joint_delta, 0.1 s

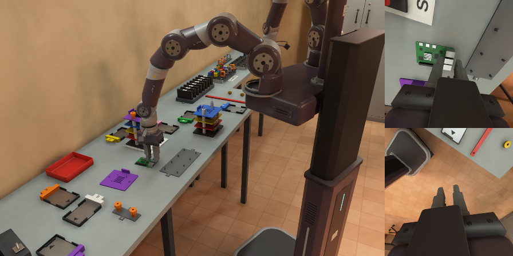R joints 18 20 34 102 0 24 -78, 391 -293 1067, 0 0 -100, 87 -50 0, 21. L joints 36 56 39 63 0 22 -100, 400 433 885, -1 -1 -100, -90 -44 1, 27. Torso joints 887. Base. Camera -554 1022 1604, 67 -57 -47, -66 -75 -4

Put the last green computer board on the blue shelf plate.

L501531497480500491499500
